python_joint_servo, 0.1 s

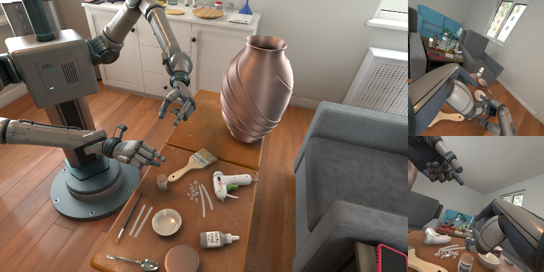R joints 91 22 73 85 -39 46 -50, 709 103 119, 66 57 -50, 59 2 81, 27, tips 15 16 122, 15 80 123, 6 36 87, -9 32 78, -19 32 70. L joints 155 28 5 97 -111 26 130, 668 171 226, 28 -85 -44, -95 -31 -1, 21, tips 15 -20 122, 15 -75 123, 6 -36 87, -8 -32 78, -18 -32 70. Torso joints 526. Camera 1169 -124 661, -57 49 -65, 62 78 5
right.servo_j([1.592, 0.391, 1.280, 1.477, -0.672, 0.801, -0.880])
right.gripper.move(0.027)
right.move_thumb(0.015, 0.016, 0.122)
right.move_index(0.015, 0.080, 0.123)
right.move_middle(0.006, 0.036, 0.087)
right.move_ring(-0.009, 0.032, 0.078)
right.move_little(-0.019, 0.032, 0.070)
left.servo_j([2.697, 0.485, 0.090, 1.692, -1.942, 0.456, 2.264])
left.gripper.move(0.021)
left.move_thumb(0.015, -0.020, 0.122)
left.move_index(0.015, -0.075, 0.123)
left.move_middle(0.006, -0.036, 0.087)
left.move_ring(-0.008, -0.032, 0.078)
left.move_little(-0.018, -0.032, 0.070)
torso.move(0.526)

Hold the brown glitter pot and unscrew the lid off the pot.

right.servo_j([1.670, 0.445, 1.166, 1.582, -0.778, 0.805, -1.104])
right.gripper.move(0.021)
right.move_thumb(0.016, 0.022, 0.121)
right.move_index(0.016, 0.072, 0.123)
right.move_middle(0.006, 0.036, 0.086)
right.move_ring(-0.009, 0.031, 0.077)
right.move_little(-0.018, 0.032, 0.070)
left.move_middle(0.006, -0.037, 0.086)
left.move_ring(-0.008, -0.031, 0.078)
left.move_little(-0.018, -0.032, 0.071)
